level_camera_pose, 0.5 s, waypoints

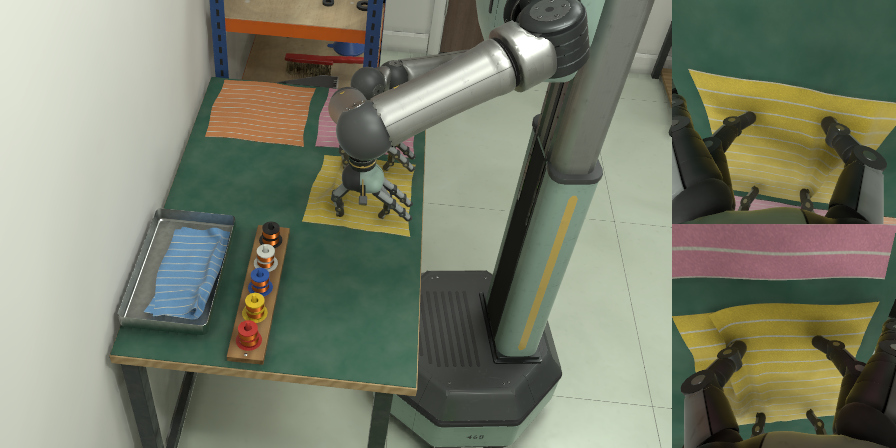R 133 1273 1462, 8 100 -2, 99 -9 -9, 77, tips 0 -54 144, 23 103 129, 0 41 147, -23 102 129. L 115 1274 1298, 8 100 0, -99 8 10, 77, tips 0 54 145, 23 -102 129, 0 -41 147, -23 -102 129. Base. Camera 1294, 3 71 70, 100 -4 0
R533818616508600498599491491077t500500500i500500500m500500500r500500500 L529818574508600500401508510077t500500500i500500500m500500500r500500500 B500500500

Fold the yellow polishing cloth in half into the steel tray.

R538819615511599499599489491060t500518501 L534820574511599500401511510056t500478500m500499500
